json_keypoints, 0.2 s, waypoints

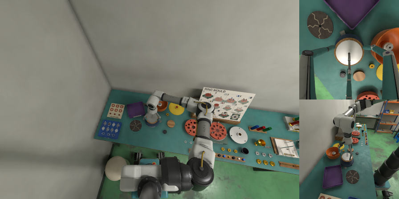R 479 -30 105, 0 0 -100, 47 -88 0, 106, tips 0 -59 200, 51 29 200, -51 29 200. Base. Camera 44 -7 1226, 48 0 -88, -1 -100 0
{"arm": {"points": [479.1, -29.9, 225.0, 450.0, 25.5, 104.9, 508.8, -85.4, 105.1], "thumb": [0.0, -59.3, 199.7], "index": [51.1, 29.4, 199.7], "middle": [-51.4, 29.5, 199.7]}, "base": [0.0, 0.0, 0.000]}

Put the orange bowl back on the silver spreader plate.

{"arm": {"points": [479.2, -30.3, 272.5, 442.7, 37.4, 152.5, 515.9, -98.0, 152.6], "thumb": [0.0, -76.0, 199.8], "index": [65.8, 38.0, 199.7], "middle": [-66.0, 38.1, 199.7]}, "base": [0.0, -0.1, 0.000]}
